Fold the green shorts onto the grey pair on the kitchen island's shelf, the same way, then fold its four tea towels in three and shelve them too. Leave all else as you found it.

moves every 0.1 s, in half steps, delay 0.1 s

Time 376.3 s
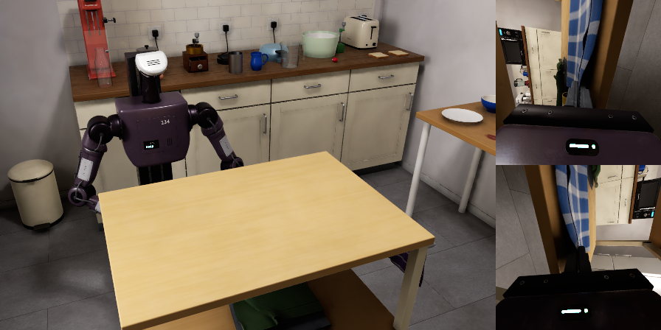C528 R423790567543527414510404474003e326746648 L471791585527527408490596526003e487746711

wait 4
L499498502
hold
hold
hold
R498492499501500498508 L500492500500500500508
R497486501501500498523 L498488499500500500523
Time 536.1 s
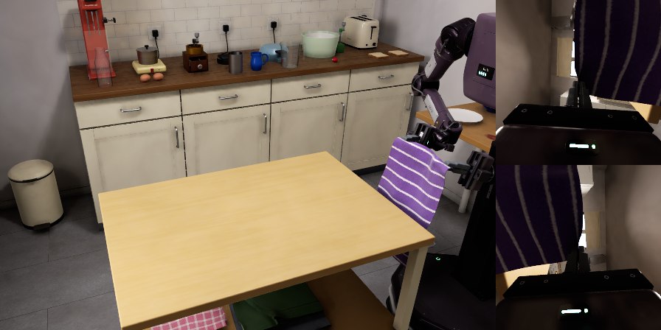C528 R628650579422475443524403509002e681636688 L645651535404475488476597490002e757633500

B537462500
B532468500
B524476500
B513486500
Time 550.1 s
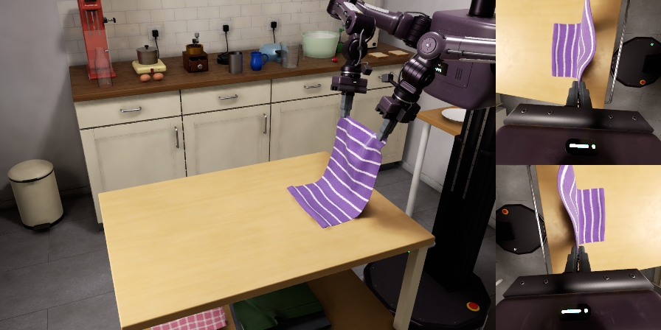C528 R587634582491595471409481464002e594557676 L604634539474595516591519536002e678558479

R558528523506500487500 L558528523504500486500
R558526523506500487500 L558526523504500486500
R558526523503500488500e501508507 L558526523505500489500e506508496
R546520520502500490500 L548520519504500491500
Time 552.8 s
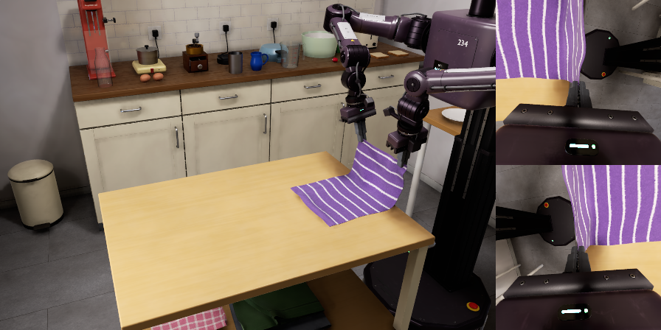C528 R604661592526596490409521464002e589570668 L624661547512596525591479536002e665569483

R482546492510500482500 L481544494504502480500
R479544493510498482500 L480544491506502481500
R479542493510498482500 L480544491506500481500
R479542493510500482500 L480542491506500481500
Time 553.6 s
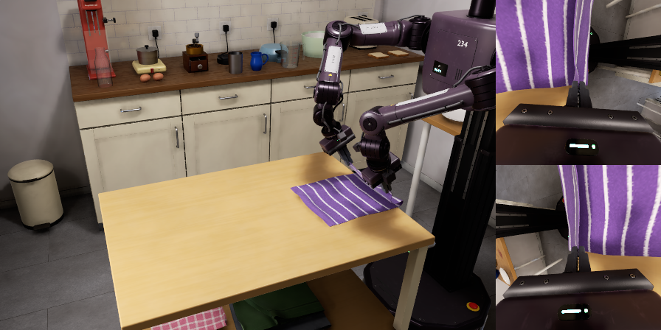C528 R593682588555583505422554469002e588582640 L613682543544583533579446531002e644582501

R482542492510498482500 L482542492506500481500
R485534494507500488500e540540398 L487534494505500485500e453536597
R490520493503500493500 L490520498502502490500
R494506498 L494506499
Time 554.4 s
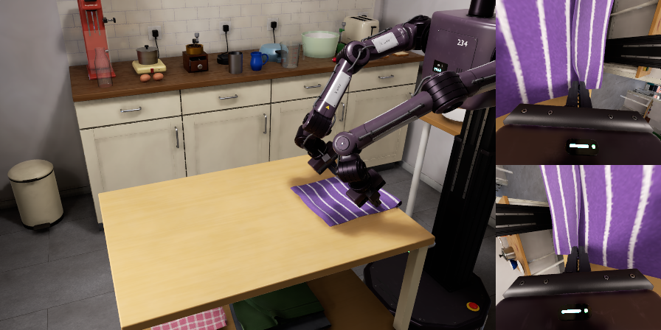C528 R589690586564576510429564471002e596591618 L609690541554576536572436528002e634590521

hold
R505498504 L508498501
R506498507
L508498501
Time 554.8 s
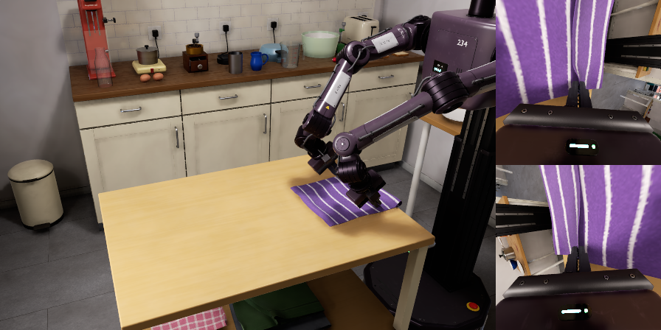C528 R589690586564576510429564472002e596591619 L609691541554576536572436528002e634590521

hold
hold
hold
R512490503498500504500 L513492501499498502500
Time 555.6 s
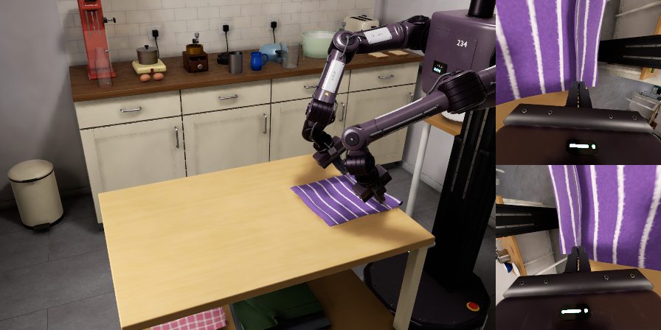C528 R594683587555583506422554469002e589583636 L613683541544583534578446531002e642583504

R531454509489500519500 L525452507495500522500
R529454508491500520500 L526452509495500522500
R527454508491500520500 L524454510493498521500
R526454509490500518500 L526454509493500521500
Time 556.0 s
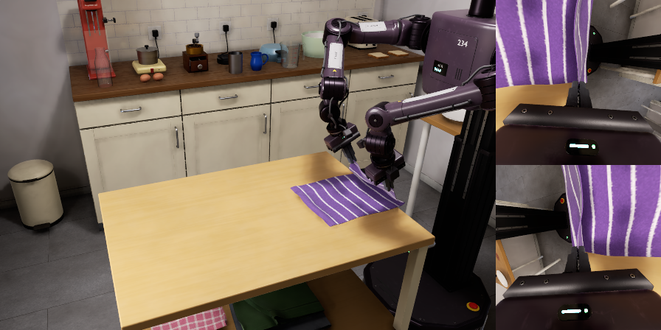C528 R599674589543590500415540466002e587576654 L618674543531590530585459534002e654576490

R528454512490500518500 L526454509493500521500
R528454512489500519500 L526452511496500520500
R526452511489500519500e510468542 L526452511496500520500
R525452509490502518500e510470542 L524452510496500520500
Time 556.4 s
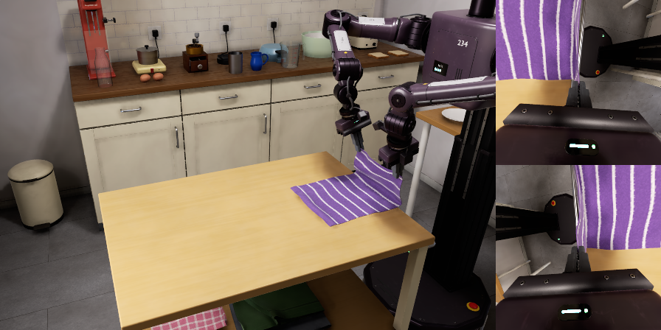C528 R606662591527596491409522464002e589570666 L624662545514596526590477536002e665571482

R525452509490502518500 L525452509496498520500
R526454511490500518500 L526454509495498522500
R528454512488500519500 L528454512495500522500
R530456511488500519500 L529456513498500521500
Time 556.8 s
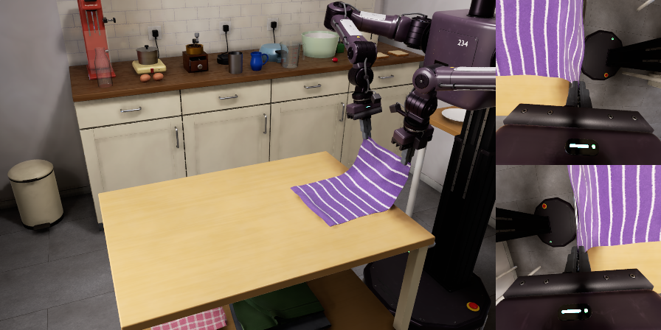C528 R610653593515597483407508464002e592565676 L628653547500597523593491537002e675567478

R529458513488500517500 L529458513498500521500
R526466511490500513500 L526466509497500516500
R521476507493500510500 L518476508499500513500
R510488502 L509488504
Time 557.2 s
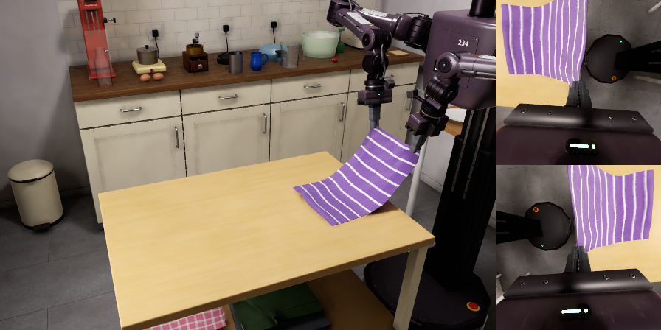C528 R616646595504597476407495464002e595563682 L634646549487597521593504537002e683566475

L502496501499500502500
hold
hold
hold
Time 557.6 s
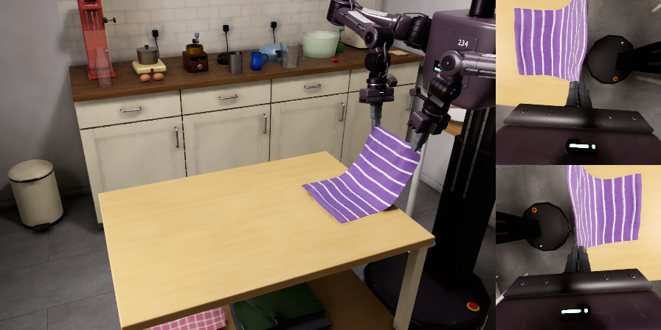C528 R616646595504597476407495464002e595563682 L634646549487597521593504537002e684566475

hold
hold
L500498500
hold
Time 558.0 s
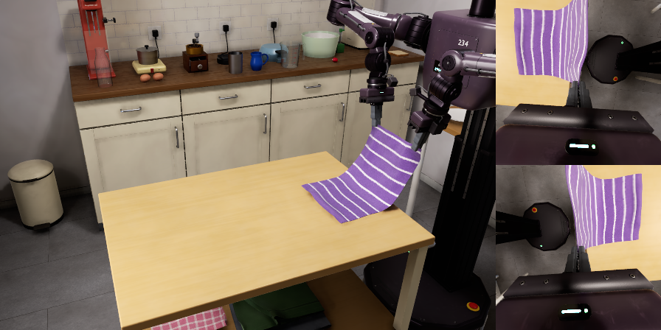C528 R616646595504597476407495464002e595563682 L634646549487597521593504537002e684566475

hold
R502498501
hold
R494492498499500502500 L496492500498500504500
R482482492498500506500 L483482495498500506500
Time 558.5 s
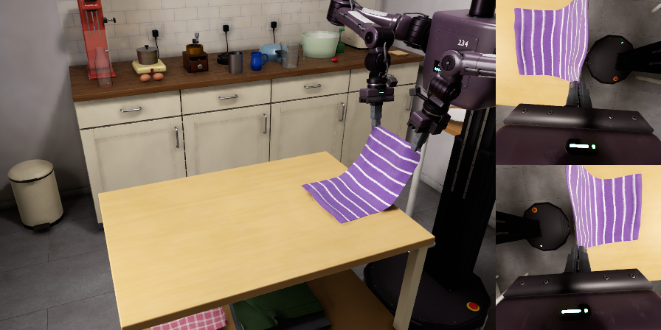C528 R616645595504597476407495464002e595562681 L634645549487597521593505537002e684565475

R466466487496498509500 L466468487497502507500
R452454481495498511500e508474501 L452454481495502511500e499476502
R442446479494500513500 L443446480494500515500e498472506
R440444478494500513500 L440444478494500515500e496476505
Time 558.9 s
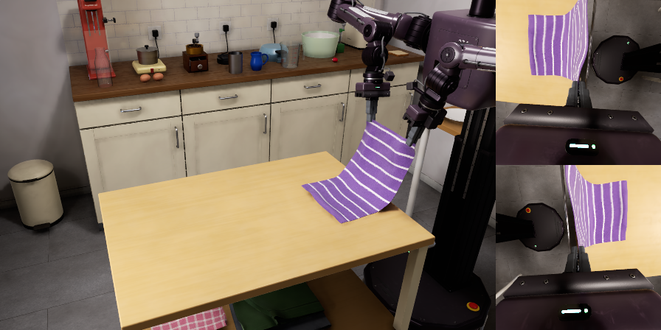C528 R607637591498596473408487463002e597557682 L625637546480596518592512536002e683561476

R440444478494500513500 L440444478495500515500e497476507
R439446475494500513500 L441446476494500513500e493480506
R439446475495500511500 L439446475495500511500e488482508
R441448476497500512500 L438448477495500511500
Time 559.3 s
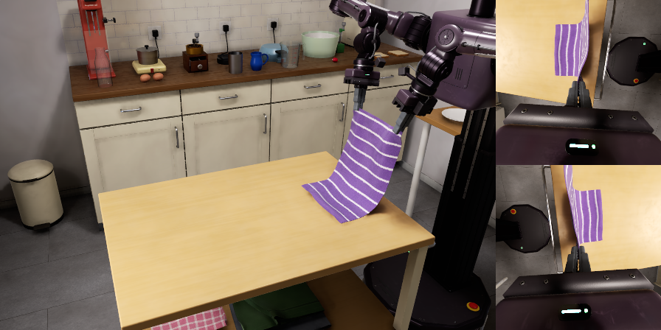C528 R593625586489594469410477464002e597553681 L611625540471595514591523535002e682556478

R439448475497500512500 L438448477495500511500
R439448475496500509500 L439448475495500511500e487468516
R438446477496502509500 L439446475497500512500e489462519
R440448478495502511500 L440448478497500512500e485470520
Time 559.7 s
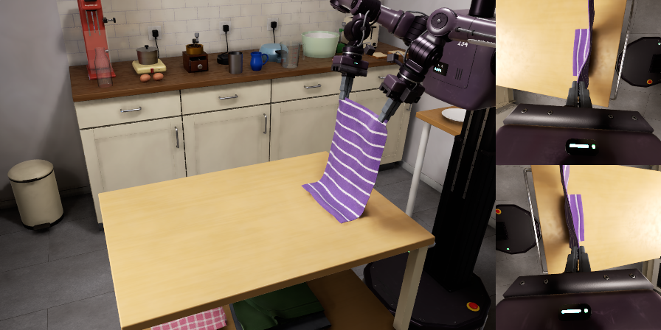C528 R577612580481592467412469465002e597549677 L595612534463592512589532534002e679549481

R439450475495500511500 L441450476496500509500
R437452475496500509500 L437450475496500509500
R436452477496500509500 L434452476496498509500
R434454476497500507500 L434454476496498509500
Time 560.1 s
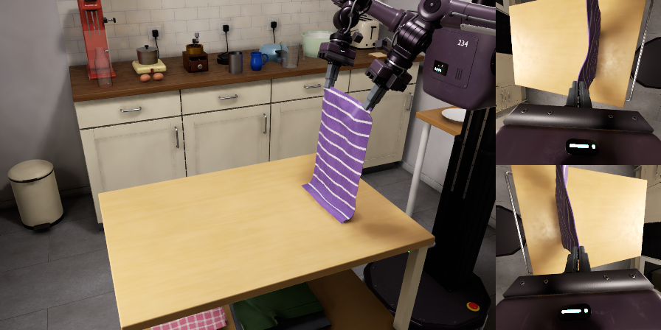C528 R562602574475590464414462466002e597545671 L580602528457590509586538534002e674545485

R434454476497500507500e501478459 L434454476496500509500
R435454474496500509500 L435456474496500509500
R435456474496500509500 L435458474497500507500
R434460476499500508500 L435460474499500508500e462482536
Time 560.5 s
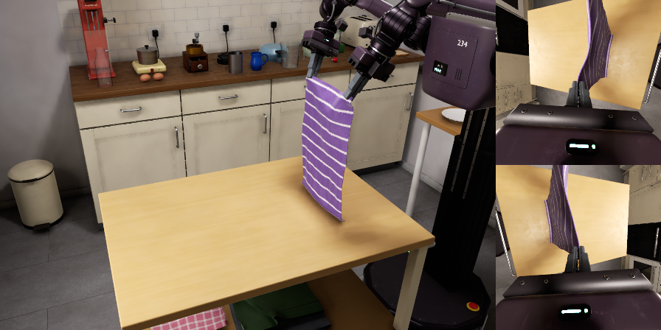C528 R549593569471588462416458466002e597541662 L567593523453588507584543533002e667542491

R440468478497500507500 L441468476499500508500
R453476482497502507500 L453474482497500507500
R472486490 L472486490
R491492496 L490492498
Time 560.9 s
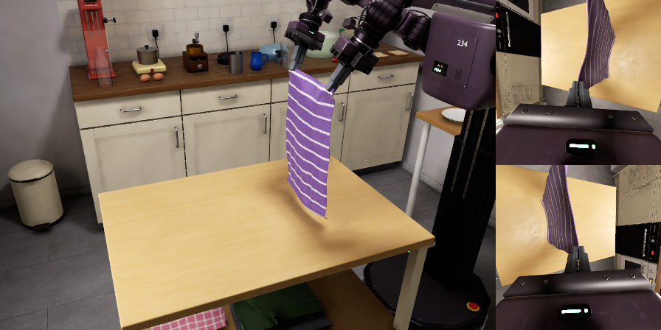C528 R536587564467586461418453467002e597540654 L554587518449586506583547532002e662539497

hold
hold
hold
hold
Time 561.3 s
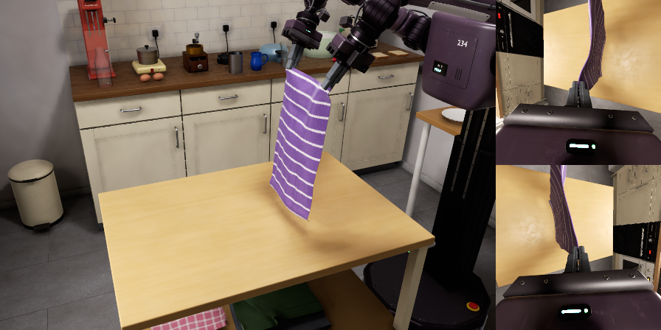C528 R536587564466586461418453467002e597540654 L554587518449586506582547532002e662539497

hold
hold
hold
L504498502499500502500
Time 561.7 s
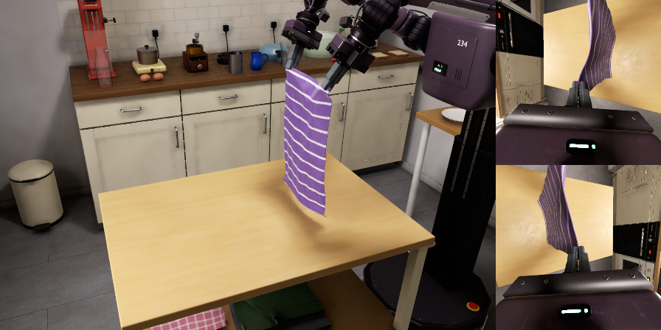C528 R535587564466586461418453468002e597540654 L554587518449586506582547532002e662539497

hold
hold
hold
hold
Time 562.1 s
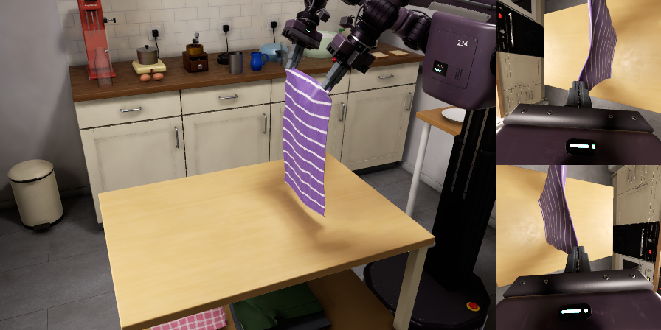C528 R536587564466586461418453468002e597540654 L554587518448585506582547532002e662540497

hold
R504498502
hold
hold
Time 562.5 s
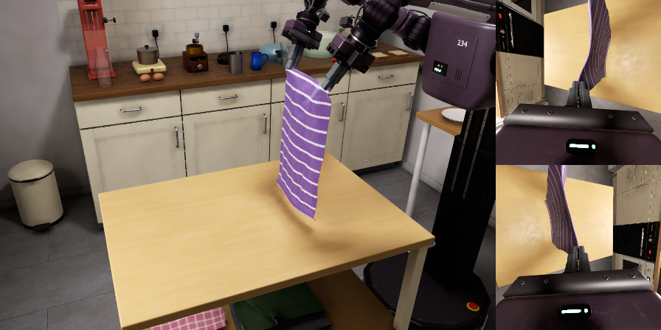C528 R536587564466586461418453468002e597540654 L554587518448585506582547532002e662540497

hold
hold
hold
hold
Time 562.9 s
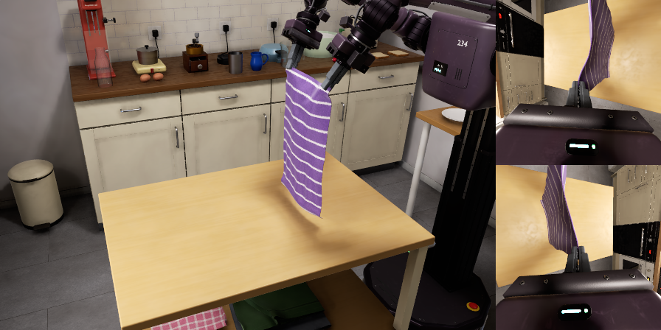C528 R536587564466586461418453468002e597540654 L554587518448585506582547532002e662540497

hold
hold
hold
hold
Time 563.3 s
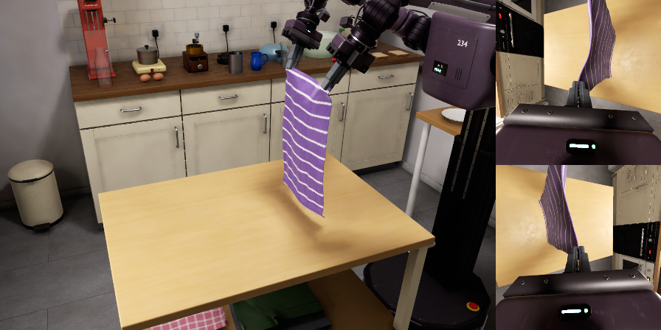C528 R536587564466586461418453468002e597540654 L554587518448585506582547532002e662540497

hold
hold
hold
hold
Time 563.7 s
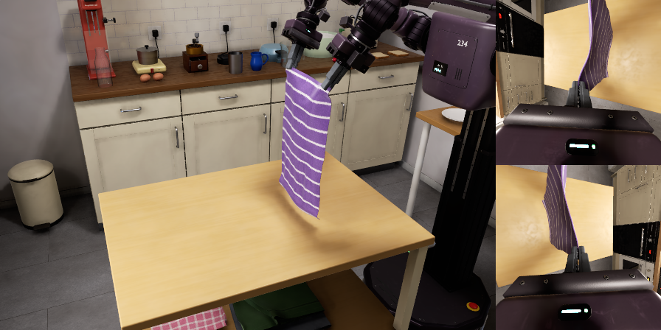C528 R536587564466586461418453468002e597540654 L554587518448585506582547532002e662540497

hold
hold
hold
hold
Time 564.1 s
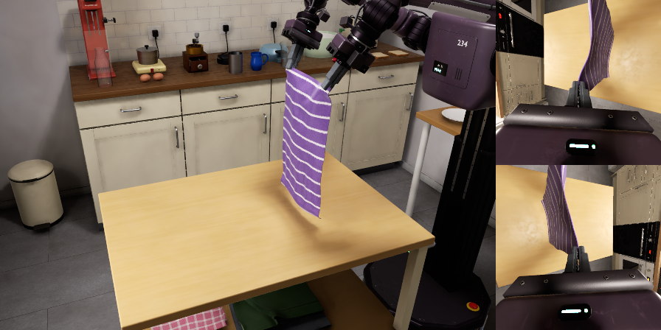C528 R536587564466586461418453468002e597540654 L554587518448585506582547532002e662540497

hold
hold
R515498506 L515500506501500498500
R528500512501500498500 L530500511
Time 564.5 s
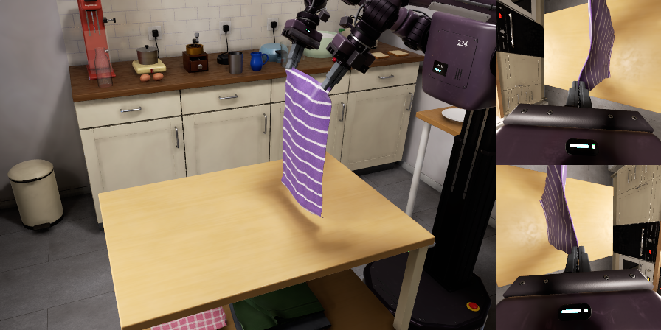C528 R536587564466586461418453468002e597540655 L554587518449586506582547532002e662540496

R542498518502500494500 L545498517502500496500
R556498522501500492500 L554498521503500493500
R559500524501500492500e509490526 L558500523503500493500
R557502525503500493500e516480524 L558500523503500493500e524488491
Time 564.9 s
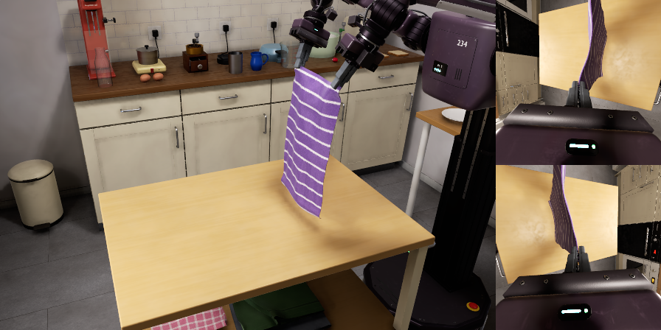C528 R545587567470587462416457467002e598539661 L563587522452587507584543533002e667539493

R556500522503500493500e513484521 L556500522503500493500e528482497
R556500522503500493500e515486522 L557500520503500493500e526486496
R558500523503498493500e516484522 L557500520503500493500e528484497
R558500523503498493500e515488522 L558500523503500493500e526486496
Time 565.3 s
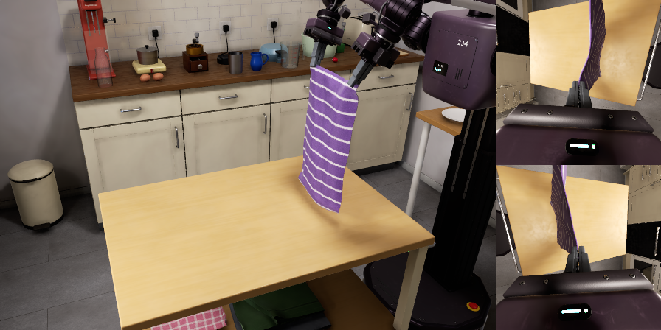C528 R557587572475590464414462466002e602535668 L576588526457590509586538534002e675536491

R558500523503500493500e517486521 L558500523501500492500e523490497
R558502523503500493500e518486519 L556500522501500494500e527486499
R556502522503500493500e513494521 L558500523503500493500e527488499
R556502522503500493500e509498519 L558502523503500493500e522496494
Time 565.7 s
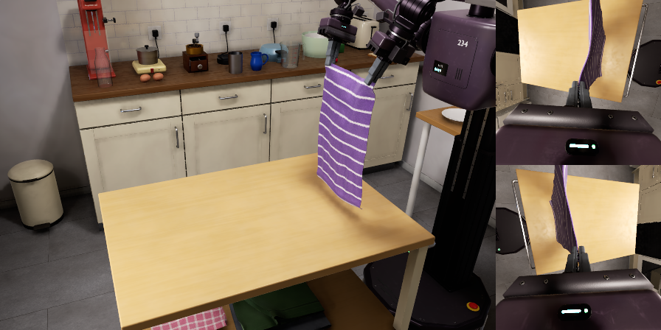C528 R571588578480592466412468465002e606532673 L589588532462592511588532535002e682533490

R558502523503500493500e516490518 L556502522504500491500e519496495
R558502523504500491500e518488519 L556502522504500491500e526488500
R558502523502500490500e513494516 L558504523504500491500e524490500
R558502523502500490500 L559504524504500491500e519500495
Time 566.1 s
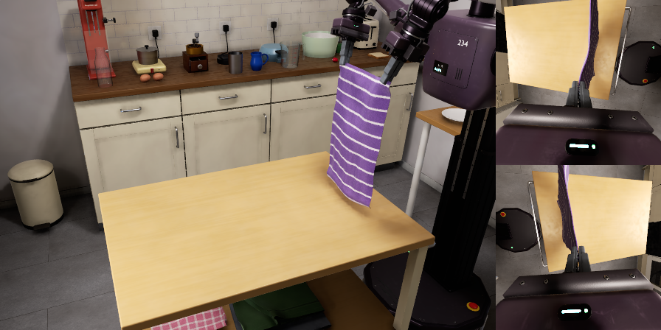C528 R582589582485594468410473465002e610531678 L600589536467593513589527536002e689531489

R558504523504500491500 L558502523504500491500
R556504522504500491500 L557504520504500491500
R556504522504500491500 L556504522502500490500
R558504523504500491500 L558502523502500490500
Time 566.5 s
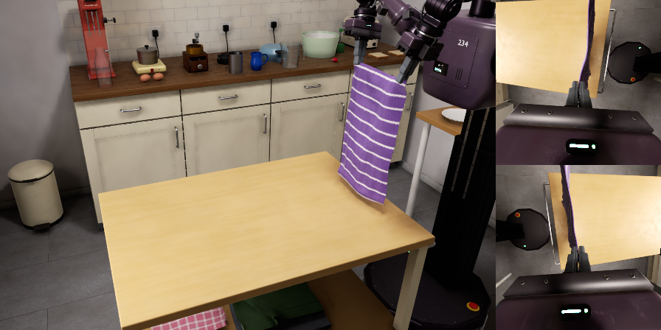C528 R594589587491595470409480464002e611532683 L612590541473595516591520536002e693533487

R558502523504500491500 L558502523504500491500
R556502522504500491500e507502514 L556504522504500491500e518504495
R547502518503498493500e508500512 L547502518503500493500
R534502513502498494500 L534500513502500494500
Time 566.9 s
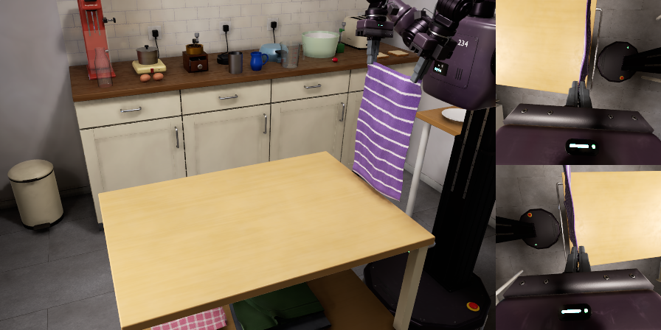C528 R606590592497596473408487464002e613533686 L624591545479596517592513537002e697534485

R517500507502500496500 L517500507
hold
R500500500 L499500502501500498500
L502500501
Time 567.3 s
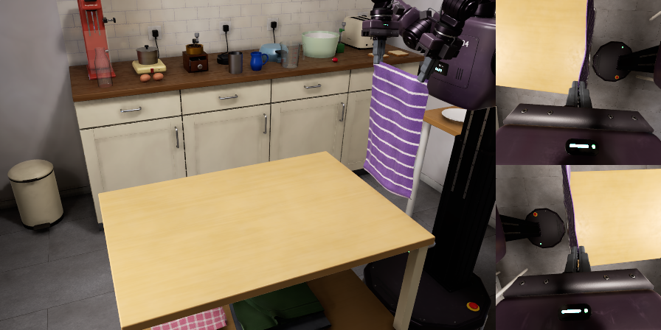C528 R609591593499596474408489463002e613533687 L627591547481596519592511537002e698534485

hold
hold
hold
hold
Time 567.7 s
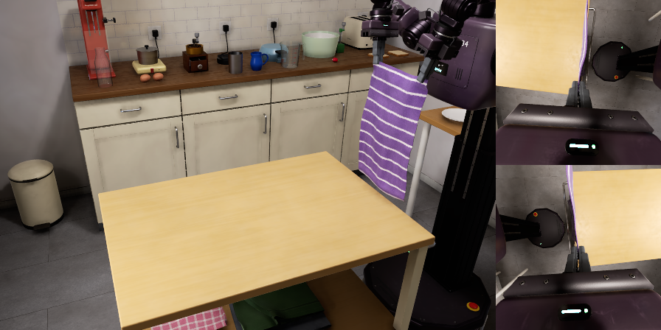C528 R609591593499596474408489463002e613533687 L627591547481596519592511537002e698534485

hold
hold
hold
hold
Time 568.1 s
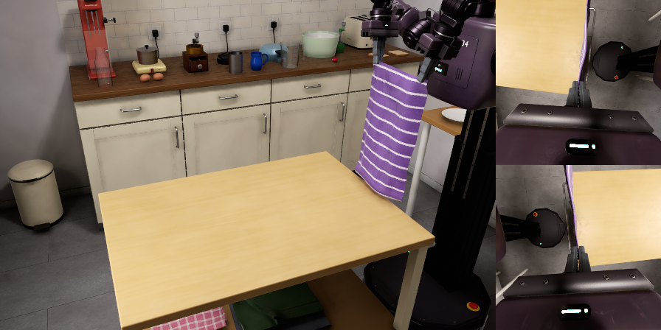C528 R609591593499596474408489463002e613533686 L627591546481596519592511537002e698534485

hold
hold
hold
hold
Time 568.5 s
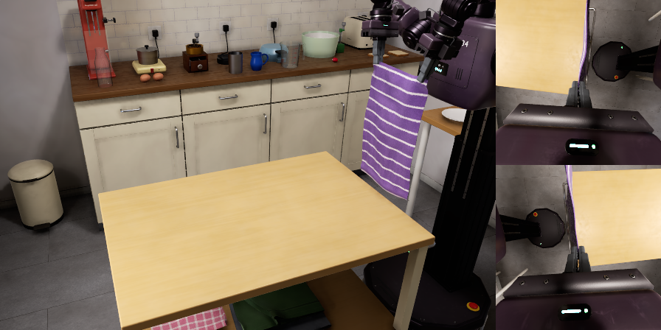C528 R609591593499596474408489463002e613533686 L627591547481596519592511537002e698534485

hold
hold
hold
hold
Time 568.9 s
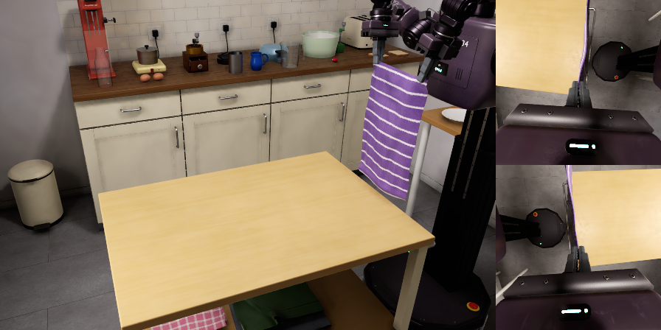C528 R609591593499596474408489463002e613533686 L627591546481596519592511537002e698534485

hold
hold
hold
hold
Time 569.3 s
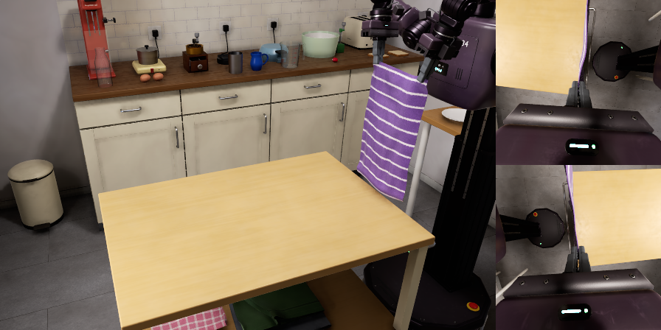C528 R609591593499596474408489463002e613533686 L627591546481596519592511537002e698534485

hold
hold
hold
hold
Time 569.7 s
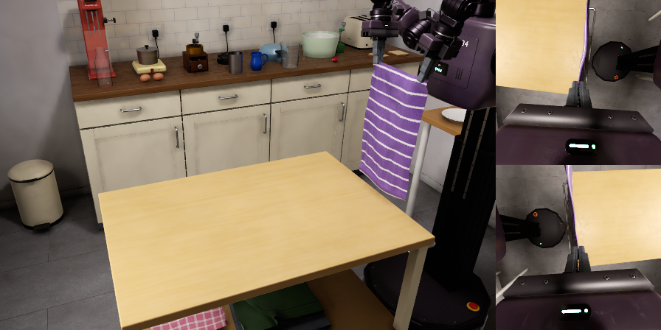C528 R609591593499596474408489463002e613533686 L627591546481596519592511537002e698534485

hold
hold
hold
hold
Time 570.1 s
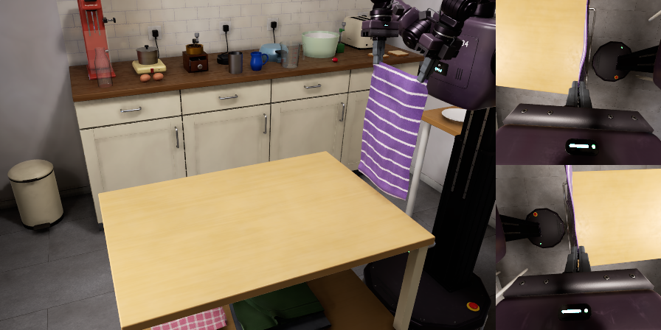C528 R609591593499596474408489463002e613533686 L627591546481596519592511537002e698534485

hold
hold
hold
hold
R504510502 L503510503
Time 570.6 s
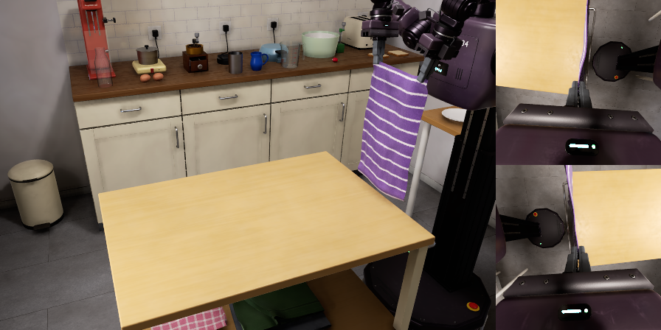C528 R609591593499596474408489463002e613533686 L627591546481596519592511537002e698534485

R506522502 L505522504
R506534502 L506534502501502498500
R502542501501500498500 L502542501
R491544496500500496500 L491542496502500496500
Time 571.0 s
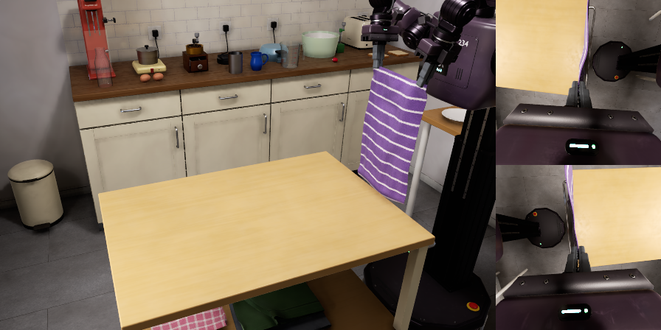C528 R609598593500597474407490463002e611535687 L628598547482597519593510536002e696537483

R480540491500500496500 L479538493502500496500
R470532489502500496500e485504480 L470532489502500496500e474500504
R464524487502500496500e486500477 L464526487502500496500
R464522487502500496500e484502476 L464524487502500496500
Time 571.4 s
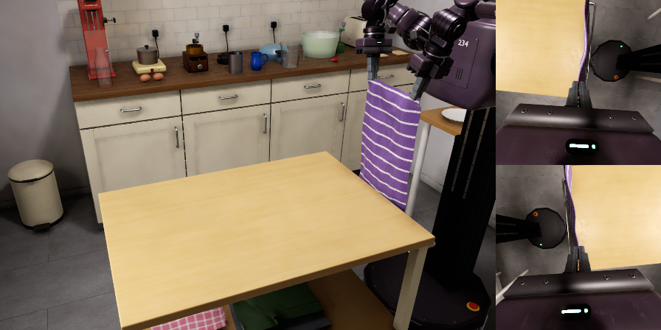C528 R604605591503597475407493463002e607537683 L622605545485597520593507536002e691538484

R466526487502500496500 L467524486502500496500
R466528487502500496500 L467526486502500496500
R468530488502500496500 L466528487502500496500
R468530488502500496500 L468530488502500496500
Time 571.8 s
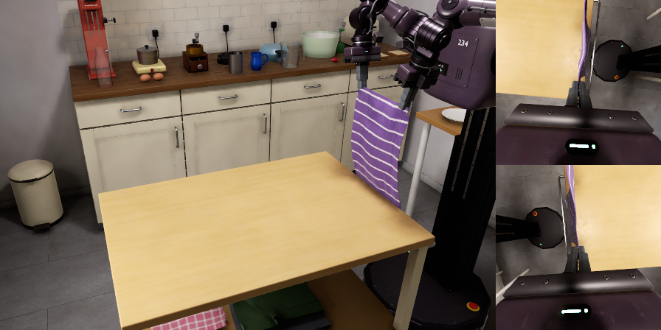C528 R596611587506597476407497463002e603539678 L614611541488597521593503536002e684539485

R468530488 L468530488502500496500
R468530488501500498500 L468530488
R468530488 L468530488501500498500
R468530488 L468532488
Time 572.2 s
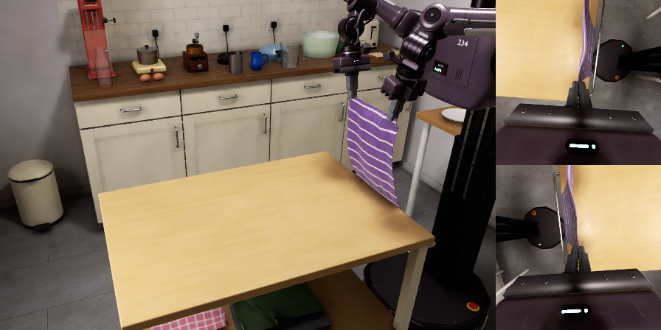C528 R588618584509597477407500463002e600541673 L606618538491597522593500536002e677541486

R468532488 L469532486498498499500
R469532486e488506468 L469532486e469504515
R468532488502500501500 L470532489
R470530489 L470530489
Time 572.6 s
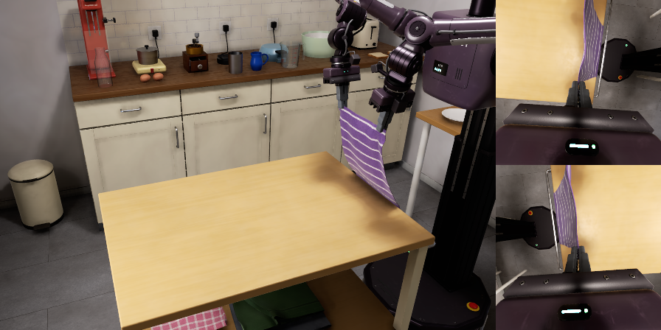C528 R580626581509597478407500463002e597543667 L598626535492597522593500537002e671543488

R470532489 L468532488498500499500
R468532488 L468532488
R466532487 L468532488
R468532488501502503500 L469532486499500502500
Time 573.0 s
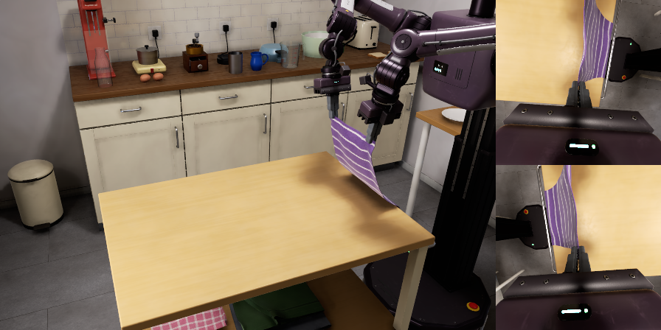C528 R573633578509597478407500463002e594547661 L591633532492597521593499537002e664546491

R470532489 L469532486497500503500
R471532487500500504500 L470532489497500503500
R469532486 L470532489
R468532488500500504500 L469532486498500504500
